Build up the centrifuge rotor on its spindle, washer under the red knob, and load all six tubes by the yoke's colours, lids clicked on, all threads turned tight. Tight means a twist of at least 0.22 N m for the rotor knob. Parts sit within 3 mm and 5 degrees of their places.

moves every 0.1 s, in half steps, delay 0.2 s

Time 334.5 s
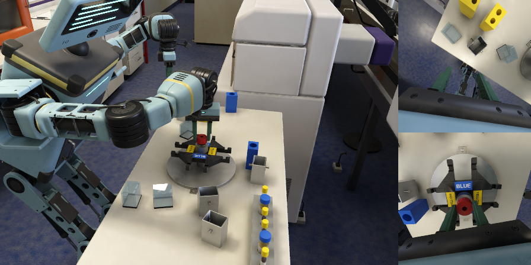C531 R502650489499600500401499512035e454602430 L468635585499600500516500401059e437597655

hold
hold
R500504500498500501511
hold
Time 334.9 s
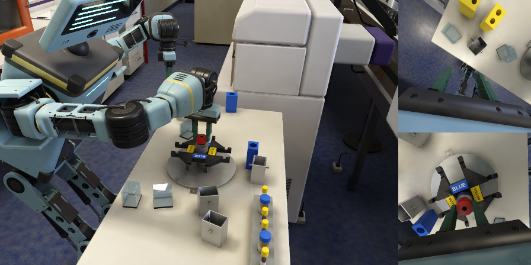C531 R502650489499600500406499535035e454602430 L468635585500600500516500401059e437597655

hold
hold
R500500500502492499500
R500500500502454499500e498494497
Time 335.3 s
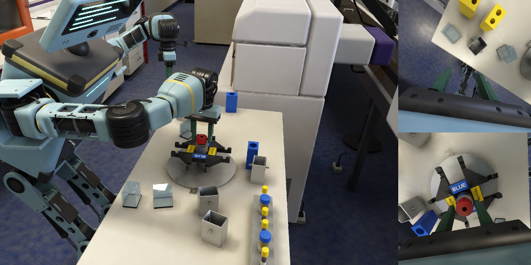C531 R502651489499600500406499535046e454602431 L468635585499600500516500401059e437597655

R500500500500414500500
R500498500500396500500
R500500500500394500500
R500500500500392500500e499500498
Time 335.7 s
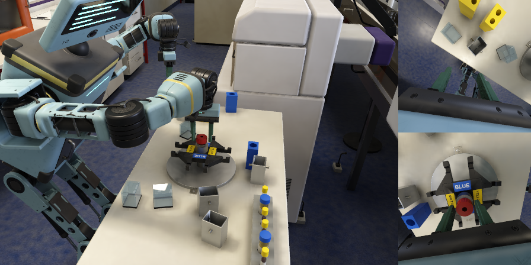C531 R502651489499600500401499513046e454601430 L468635585500600500516500401059e437597655

R500500500500392500500
R500500500500392500500
R500500500501392502500
R500500500501392502500
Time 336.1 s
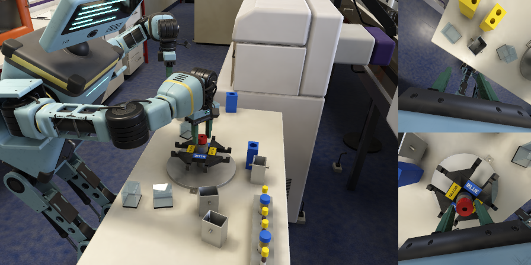C531 R502651489500600500427500432046e454602430 L468635585499600500516500401059e437597655

R500500500500392500500e500500500
R500500500500390500500
R500500500500392500500
R501502502500392500500e501504502
